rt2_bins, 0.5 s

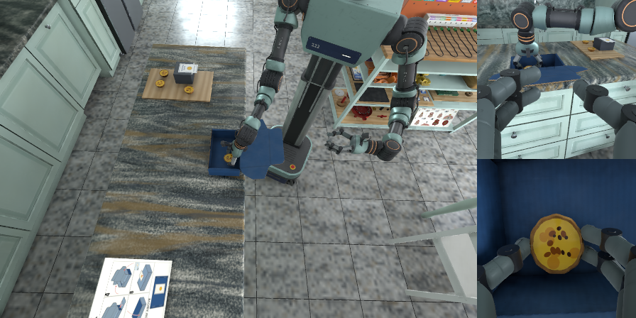R 624 -240 933, 13 -28 -95, -91 -43 1, 47, tips 0 -33 145, 12 31 146, -12 31 146. L 429 153 1129, 18 -98 -10, -98 -18 -2, 32, tips 0 25 145, 12 -24 146, -12 -24 147. Base. Camera 1066 -7 1910, -42 -17 -89, -45 89 3

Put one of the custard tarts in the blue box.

0 128 128 110 128 128 128 191 128 128 128 128 128 128 128 128 128 128 128 128 128 128 128 191 128 128 128 128 128 128 128 128 128 128 128 128
